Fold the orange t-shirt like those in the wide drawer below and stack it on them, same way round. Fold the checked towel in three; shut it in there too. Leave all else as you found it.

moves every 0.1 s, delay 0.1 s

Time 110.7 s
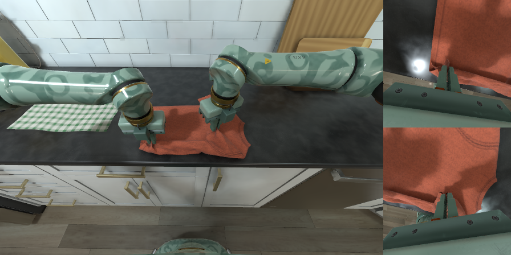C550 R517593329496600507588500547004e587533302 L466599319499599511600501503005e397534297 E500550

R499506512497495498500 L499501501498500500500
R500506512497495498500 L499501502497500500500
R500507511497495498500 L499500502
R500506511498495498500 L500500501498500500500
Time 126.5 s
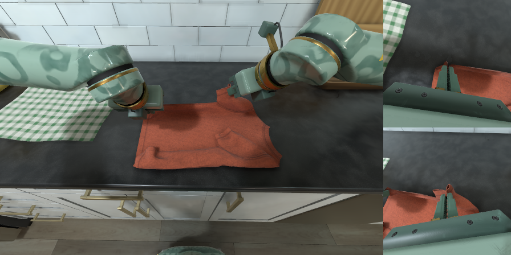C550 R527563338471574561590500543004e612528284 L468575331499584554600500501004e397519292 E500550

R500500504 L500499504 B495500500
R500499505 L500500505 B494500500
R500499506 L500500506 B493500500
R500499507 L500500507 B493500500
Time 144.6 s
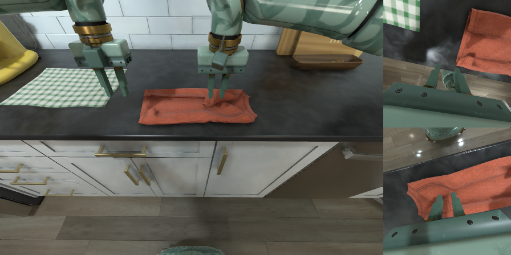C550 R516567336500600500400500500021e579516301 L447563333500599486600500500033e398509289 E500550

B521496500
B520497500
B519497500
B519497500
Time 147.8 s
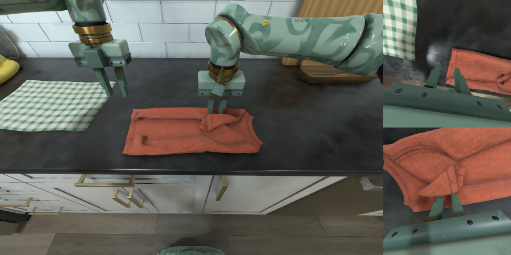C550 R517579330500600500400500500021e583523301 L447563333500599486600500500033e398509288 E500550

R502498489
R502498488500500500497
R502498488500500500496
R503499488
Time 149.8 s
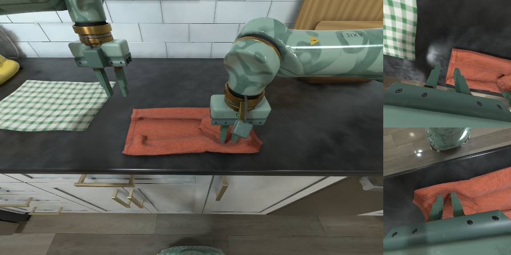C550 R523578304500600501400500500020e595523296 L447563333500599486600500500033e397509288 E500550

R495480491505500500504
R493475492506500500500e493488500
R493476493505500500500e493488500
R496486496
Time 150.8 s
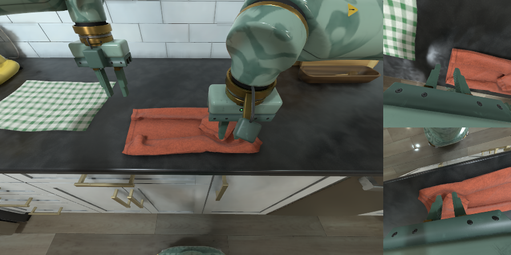C550 R520568301500600508400500500024e592517295 L447563333500599486600500500033e398509288 E500550

R467500500503500500503 L503503501499500500500
R461500501503500500500 L502504501
R462499501504500500504 L503503501499500500500
R462499500504500501500 L504502501
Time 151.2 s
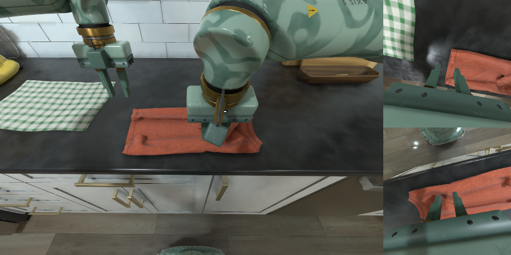C550 R506568302501599512400500500030e576515300 L449564334500599485600500500033e399509289 E500550

R462499500503500501500 L504503500499500500500
R462499500503500500500 L504503501
R462499500504499500503 L503503501499500500500
R462500500504499501500e464501500 L503503501
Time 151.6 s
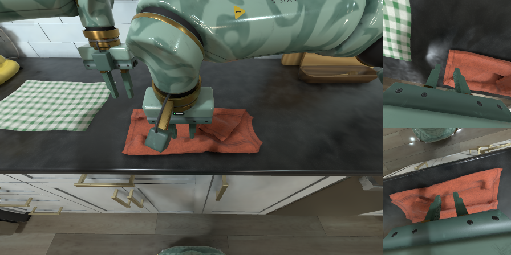C550 R489568302501599517400501500033e558513302 L450566334500599484600500500033e401510291 E500550

R463501501503500501500e463502498 L504504501
R466504501e467503497 L505507500
R469507502501500501500e471506497 L506510499
R470509502e471507496 L507511498500500500500
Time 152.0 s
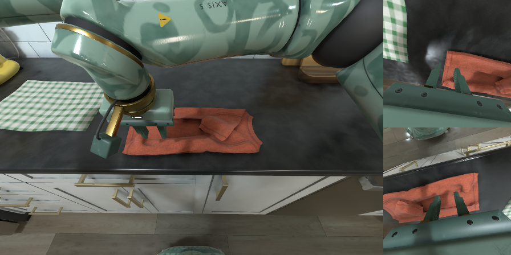C550 R473570302501598520400500500033e543515301 L452569335500599483600500500033e402512292 E500550

R470510502e472508495 L507511498
R470510503e472509494 L507511498
R473509502e473508493 L507510499
R484505501e485506496 L504506499
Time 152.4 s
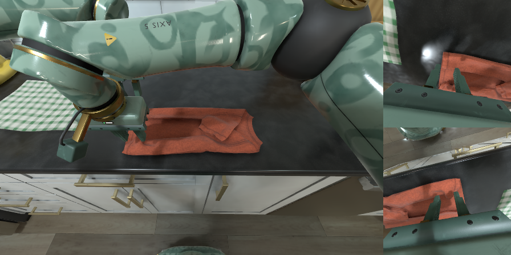C550 R460574303500598520400500500033e531518298 L455574334500599483600500500033e403515294 E500550

R495501500
hold
hold
R501505499 L501505500
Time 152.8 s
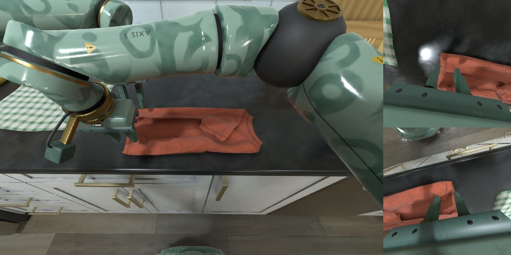C550 R457575304500598521400500500033e530519298 L456575334500599483600500500033e403515294 E500550

R502511499 L502511500
R502513499 L503513500
R502512498 L502512500
R502509498 L501509500
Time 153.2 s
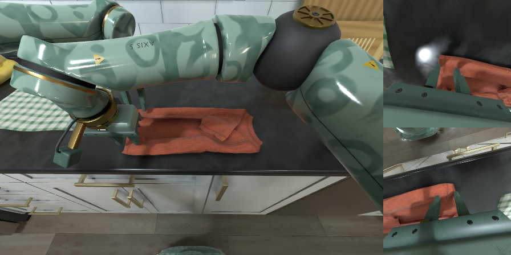C550 R458579303500598521400500500033e530522298 L457579334500598483600500500033e404518295 E500550

R501506499 L501506500
R500505500 L500505500
R500505499 L500506499
R500505499 L500506499
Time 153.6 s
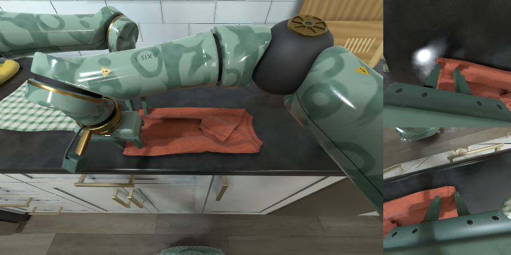C550 R458582303500598521400500500033e530523299 L457583335500599483600500500033e404520296 E500550

R500505499 L500505500
hold
R500502500 L500502499
hold
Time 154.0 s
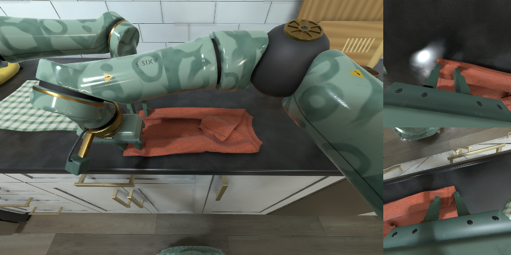C550 R458584303500598521400500500033e530524299 L457584335500599483600500500033e404520296 E500550

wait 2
R502502500500500500492 L502502500499500500492
R503502500500500500490 L503502500499500500490
R504502500500500500490 L503502499500500500492
R504502500500500500490 L503502499500500500490
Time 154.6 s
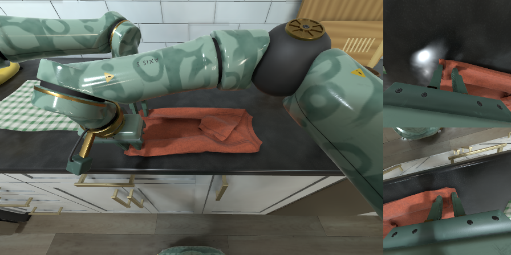C550 R459584303500598521400500500016e531523299 L458584335500599483600500500017e404520296 E500550

R504502500500500500494 L504502499500500500492
R504502500500500501494 L504502499500500500493
R504502500500500500495 L504502500
R504502500 L504502500
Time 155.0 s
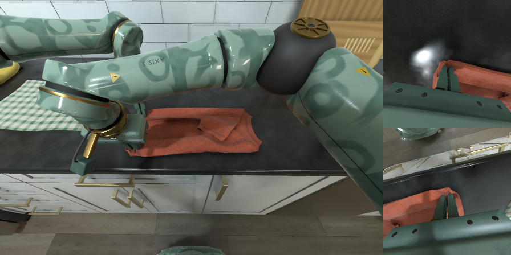C550 R461584303500598521400500500004e532523300 L459584335500599483600500500004e406520297 E500550

hold
hold
hold
R501502501500500500490
hold
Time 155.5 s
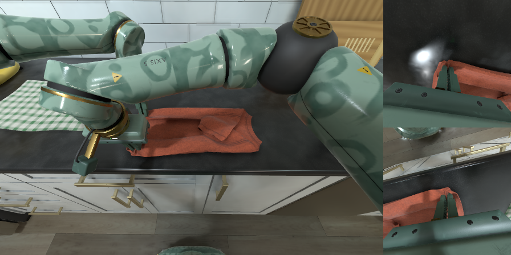C550 R461584303500598521400500500004e533523300 L460584335500599483600500500004e406520297 E500550

hold
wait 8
R502498500 L501498499
R502494500 L502494499
R502491500 L503491499
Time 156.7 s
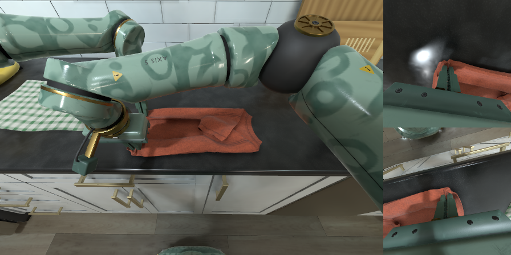C550 R462582303500598521400500500004e533522300 L460583334500599483600500500003e406519297 E500550

R502489500 L503489499500500500495
R502489500 L502489500
R503489500 L503489500
R505488499500500501500 L505488500
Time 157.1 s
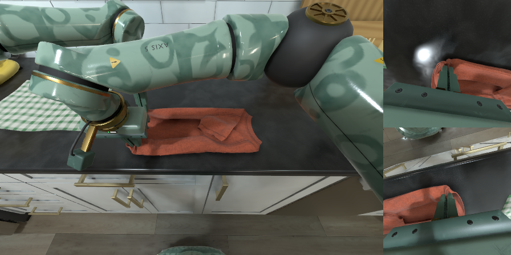C550 R463578303500598521400500500004e534519300 L461578335500599483600500500003e407517297 E500550

R507486499500500502500 L508486499500500502500
R509485499500500502500 L509484499
R509485499499500502500 L509484500500500502500
R508486500499500502500e513499503 L508485500499500502500
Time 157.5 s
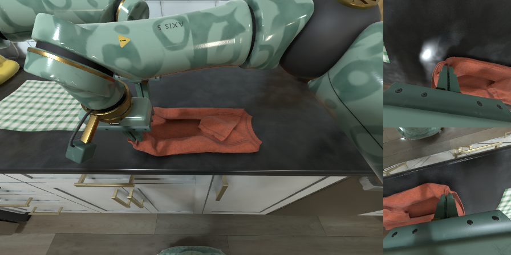C550 R466571303497598521400497500004e540516300 L465572335497599483600503500003e412513297 E500550

R508486500500500502500e512497502 L509486500499500502500
R509487500500500502500e513494501 L510487500500500502500
R510489499500500502500e512495501 L510488499501500502500
R511489500500500502500e514495501 L511489499501500502500
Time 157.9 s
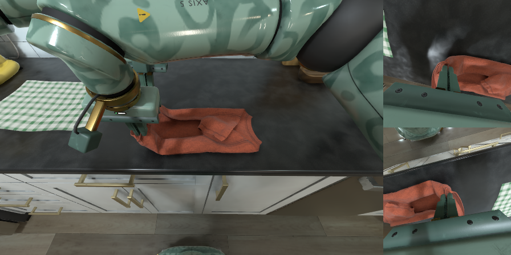C550 R470566303494598521400494500004e545514301 L469566335494598483600506500003e417509298 E500550

R511490500500500502500e514496501 L511490500500500502500
R510489500e514497501 L511489500500500502500
R510489499500500501500 L510490500500500502500
R510489499500500502500 L510490500
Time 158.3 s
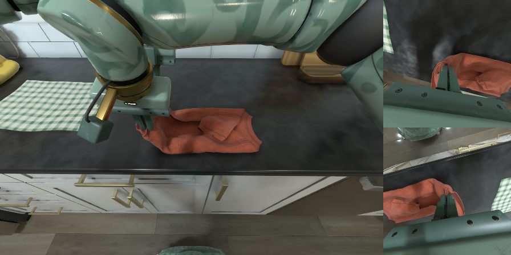C550 R475561303491597521400491500004e551512301 L474561335491598483600509500003e423506298 E500550

R510490500 L510490499500500501500
R506494500500500501500 L507493499500500501500
hold
hold
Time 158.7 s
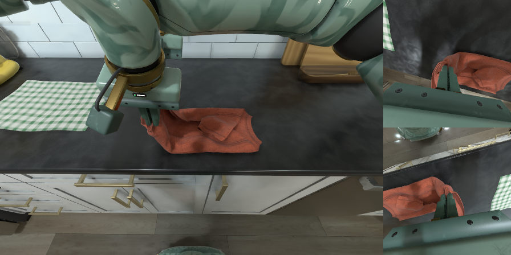C550 R477559303490597521401489500004e555511301 L476559335490598483599510500003e427504298 E500550

hold
hold
hold
B500498500
B500488500
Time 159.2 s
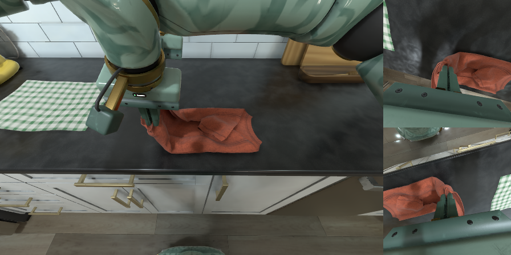C550 R477559303490597521401490500004e555511301 L476559335490598483599510500003e427504298 E500550

B500473500
B500460501
B500453501
B500451500
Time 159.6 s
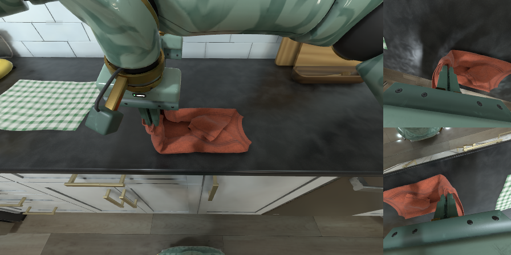C550 R477559303490597521401490500004e557511301 L476559335490598483599510500003e430504298 E500550

B500455500
B500464501
B500478501
B500491500
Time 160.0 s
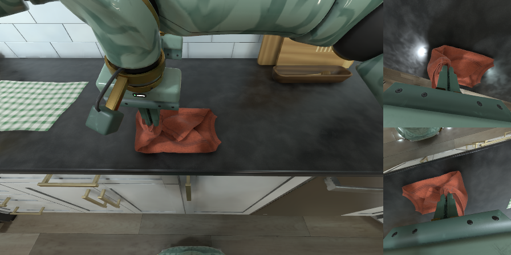C550 R477559303489597521401489500004e554511301 L476559335490598483599511500003e427504298 E500550

hold
hold
hold
hold
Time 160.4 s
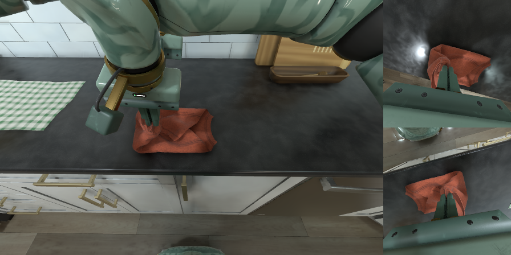C550 R477559303490597521401490500004e555511301 L476559335490598483599510500003e427504298 E500550

hold
hold
hold
hold
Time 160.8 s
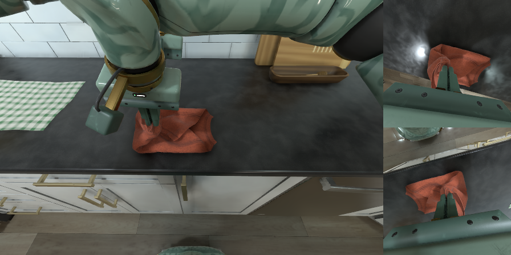C550 R477559303490597521401490500004e555511301 L476559335490598483599510500003e427504298 E500550

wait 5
R505502499500500502500 L506502499500500501500
R510505499500500504500 L511505500500500503500
R513506500500500504500 L514506500500500503500
R513506500500500504500 L514506500500500503500
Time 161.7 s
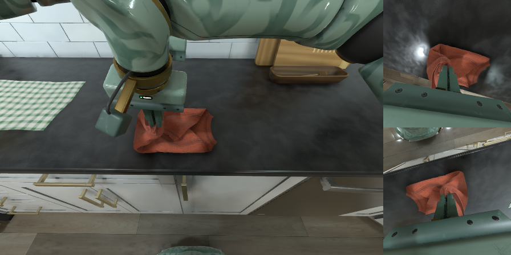C550 R480560303486597521401486500004e560514302 L480560335487598482599513500003e432505299 E500550

R512506499500500504500 L512506500501500503500
R512506499500500504500 L512506500501500503500
R512505500500500504500 L513505500500500503500
R512506500500500504500 L513506500500500503500
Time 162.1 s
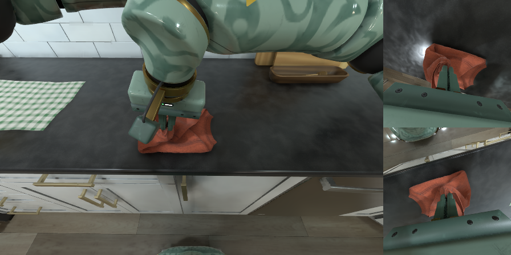C550 R486563304480596521402480500004e569519303 L485563335483597483599517500003e439507300 E500550

R512507499500500504500 L512507500500500503500
R512507499500500505500 L511507499500500503500
R512507499500500505500 L511507499500500503500
R512507499500500505500 L512507499500500504500
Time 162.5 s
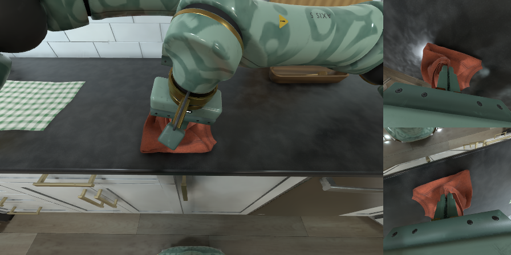C550 R491566304474594521404473500004e578524302 L490566335479596483598522500003e447509300 E500550

R512507499500500505500 L511507499500500504500
R512507499500500505500 L511507499501500503500
R511507500500500505500 L511507500501500503500
R510507500500500504500 L510507500500500503500
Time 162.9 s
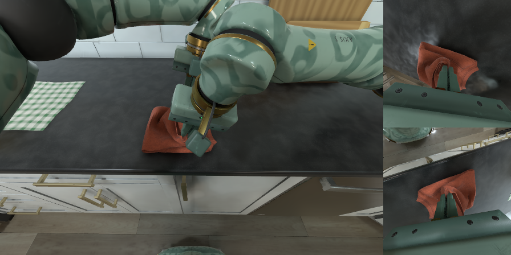C550 R496570303467592521406466500004e587530300 L496570335474595483596527500003e455512300 E500550

R507504499500500503500 L507504499
hold
hold
hold
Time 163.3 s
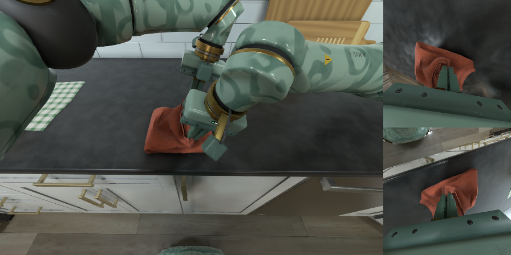C550 R499571303463591521407463500004e590532299 L498571335472594483596529500003e458513299 E500550

L500500500500500501500
hold
R501500499499500501500 L501500500
R503501498499499503500 L503501502501501501500
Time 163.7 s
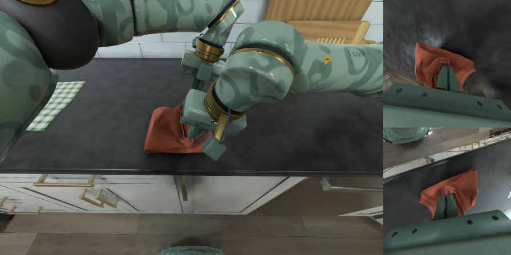C550 R499571303463591521407463500004e590532299 L498571336471594483596529500003e459513299 E500550

R505502498498499505500 L505502503502501501500
R506502497498499505500 L506502504503501501500
R505502497498499504500 L505502504503501501500
R504502498498499504500 L504501504502501501500
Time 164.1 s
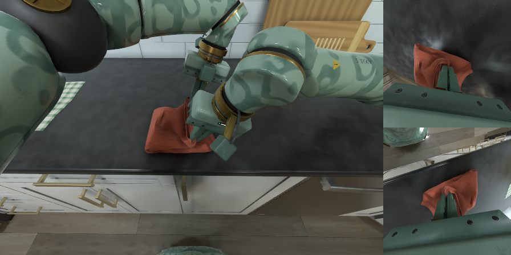C550 R501572303457589518410457500004e596537296 L500572337469594486595531500003e462514298 E500550

R505503497498499505500 L504502504502501501500
R505502497498499505500 L505502504503500502500
R504501498498499504500 L504501502
L502500501
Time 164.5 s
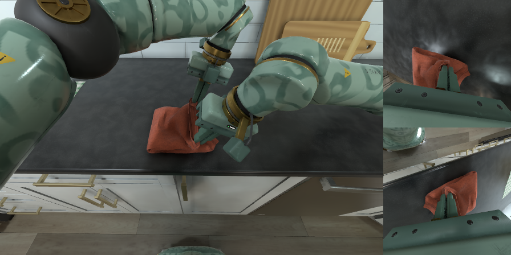C550 R503573302451586514413450500004e601541293 L502573339467594489594533500003e466516298 E500550

L500500500
hold
hold
hold
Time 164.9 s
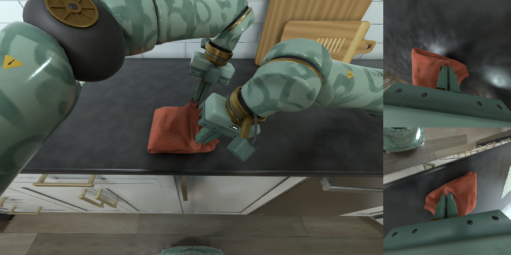C550 R503573302450586514413450500004e601541293 L502574339467594489594533500003e466516297 E500550

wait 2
R501500499500500500510 L501500500500501499510
R503501499500500500507 L503500500500501499509
R504501499 L504501499500500499500
R504500499500500500507 L504501499500500499506
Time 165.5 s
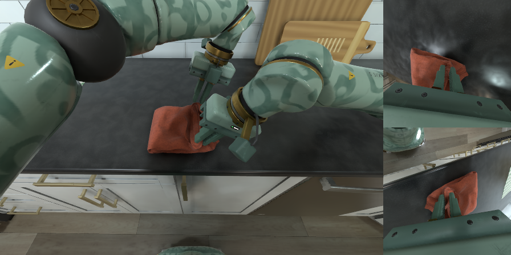C550 R504574302450586514413450501011e602541293 L503574340469594489595532499013e467517297 E500550

R504499499500500498500 L504499500500500497500
R506499499500500497514 L506498500500500496508
R506499499500500497500 L506498500501500496500
R507497499500500496500 L507497500501500495500
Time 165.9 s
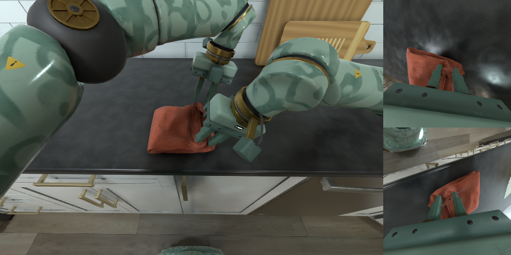C550 R507574302453587514412453501026e603540292 L506574340473596490596527500027e466517298 E500550

R506490499500500493500 L505490501500500493500
R505484498500500490500 L503484502500500492500
R505481498500500488500 L502481502500500492500
R505480498500500488500 L503480501500500492500
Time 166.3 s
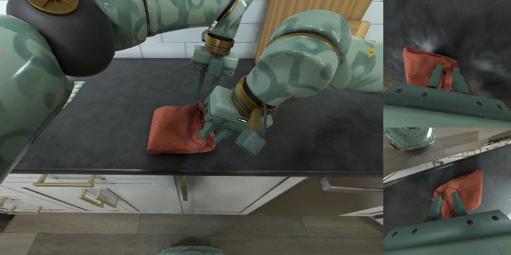C550 R510568301466593514406466501026e599530294 L508568341484598490599516499027e462514298 E500550

R505480499500500489500 L504480501500500492500
R505481499500500490500e486478503 L503481501500500492500
R503488499500500494500 L501488501
hold
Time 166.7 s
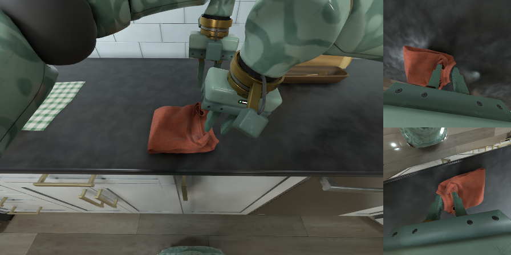C550 R511560301479597514402479501026e594521296 L509561341494599490600506499027e459511298 E500550

L501500499
hold
hold
hold
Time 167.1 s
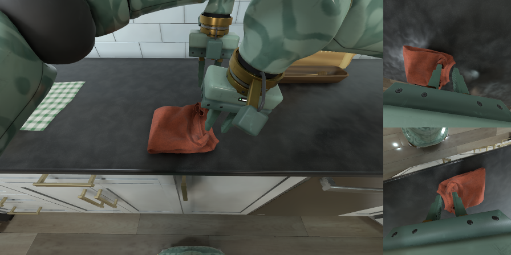C550 R511561301479597514402479501026e594521296 L509561341494599490600506499027e459511298 E500550

hold
hold
R499500499
hold
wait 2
